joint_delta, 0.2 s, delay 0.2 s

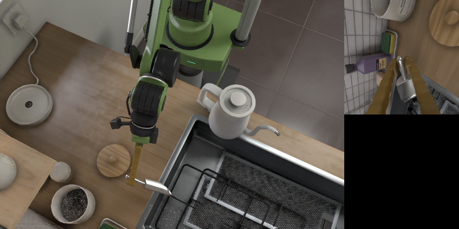R joints -11 6 131 -3 43 -102, 720 121 109, 72 10 -69, -62 -37 -69, 11. Torso joints 172. Camera 791 294 1004, -31 -16 -94, -45 90 -1

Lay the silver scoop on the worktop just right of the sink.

R570472441571720440489
